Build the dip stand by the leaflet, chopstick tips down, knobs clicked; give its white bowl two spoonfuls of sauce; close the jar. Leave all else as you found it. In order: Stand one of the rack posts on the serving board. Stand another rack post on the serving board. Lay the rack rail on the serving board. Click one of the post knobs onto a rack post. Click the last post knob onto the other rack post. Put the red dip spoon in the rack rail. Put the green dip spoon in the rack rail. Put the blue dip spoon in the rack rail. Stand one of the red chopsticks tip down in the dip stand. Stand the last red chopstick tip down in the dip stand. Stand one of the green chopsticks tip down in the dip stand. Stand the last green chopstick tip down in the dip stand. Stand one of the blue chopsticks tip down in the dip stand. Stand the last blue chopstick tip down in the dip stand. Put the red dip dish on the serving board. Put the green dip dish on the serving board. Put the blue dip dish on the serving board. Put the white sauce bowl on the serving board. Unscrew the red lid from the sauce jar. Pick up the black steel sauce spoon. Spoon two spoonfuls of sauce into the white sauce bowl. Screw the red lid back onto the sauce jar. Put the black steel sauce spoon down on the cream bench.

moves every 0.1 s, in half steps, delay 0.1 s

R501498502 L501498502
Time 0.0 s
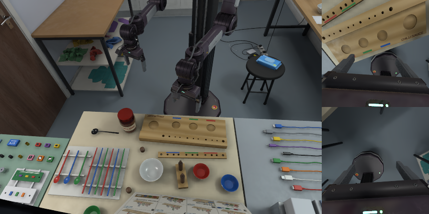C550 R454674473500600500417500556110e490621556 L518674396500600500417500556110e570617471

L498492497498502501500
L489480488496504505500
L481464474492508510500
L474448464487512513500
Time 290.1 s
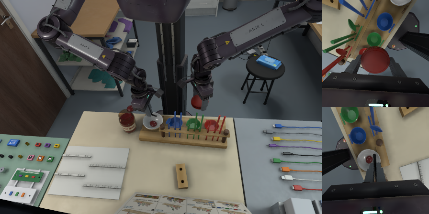C550 R480668383512599497466501406005e404582414 L533662390500600500470500595071e597556380

R565520519500480500500
R560532518498482501500
R553544515497484499500
R545550513498486497500
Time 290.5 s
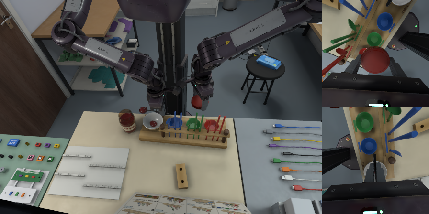C550 R494673386512599498480501402005e416585410 L533662390500600500470500595071e597556380

R534542508491490489500e512514507
R523526506483494482500
R508510504477498477500
R498498504475502473500
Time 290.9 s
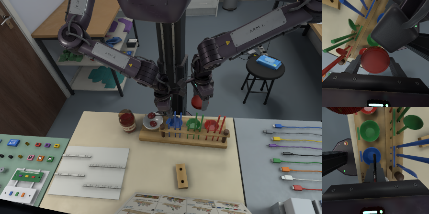C550 R501681387521597491487494401005e419588412 L533662390500600500470500595071e597556380

R495490503474504472500
R496486501474506472500
R496484501476508471500
R493482500477508472500
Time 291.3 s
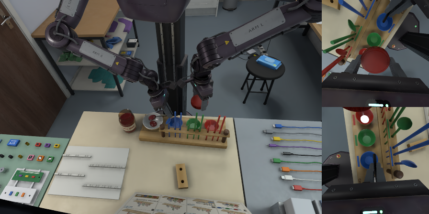C550 R500680387540588473481479404005e404589420 L532662390500600500470500595071e597556380

R491480501477510472500e455498537
R489480502477510472500e462502537
R487482502477512472500e469510540
R485480503476514471500e477516542
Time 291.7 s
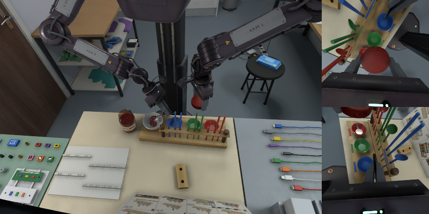C550 R499676387554572456469468410005e394590428 L533662390500600500470500595071e597556380

R485480503478514471500
R484480501478514471500
R483482499480516473500
R482482502481516472500
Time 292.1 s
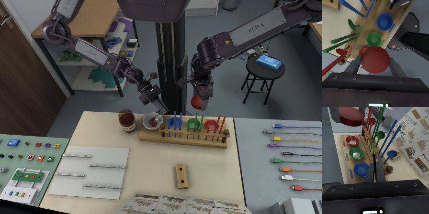C550 R495672387561551440452463420005e391594437 L533662390500600500470500595071e597556380

R481482503481516472500
R479484504481518472500
R478486503484520472500
R478486503486520471500
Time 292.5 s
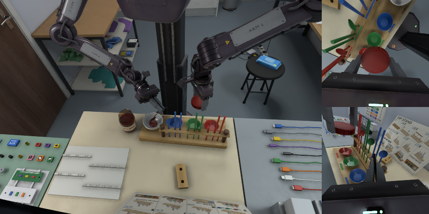C550 R491669387561529426435466432005e392600446 L533662390500600500470500595071e597556380

R481486503487518473500e523528528
R482488505489516476500e524524522
R485490503492512481500
R489494502495508489500
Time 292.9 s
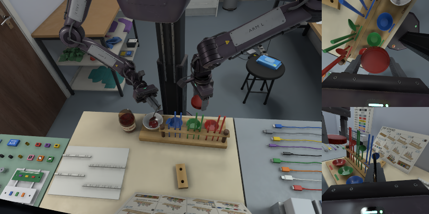C550 R487666388555511417421474444005e396606453 L533662390500600500470500595071e597556380

R495498503497504495500
R498498504499502498500
hold
hold
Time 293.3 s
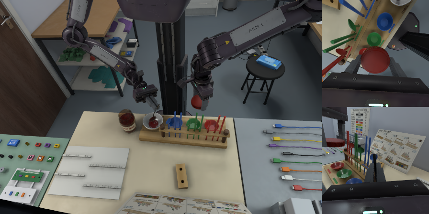C550 R486666388553507415419476447005e398608456 L533662390500600500470500595071e597556380

hold
hold
hold
hold
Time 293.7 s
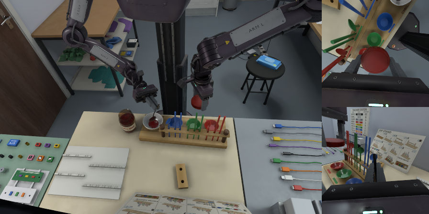C550 R486666388553508415419476447005e398608456 L533662390500600500470500595071e597556380

hold
hold
hold
hold
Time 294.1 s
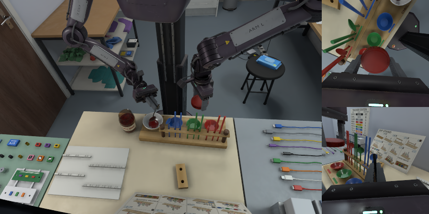C550 R486666388553508415419476447005e398608456 L533662390500600500470500595071e597556380

hold
hold
R498478501
R500458500501498502500
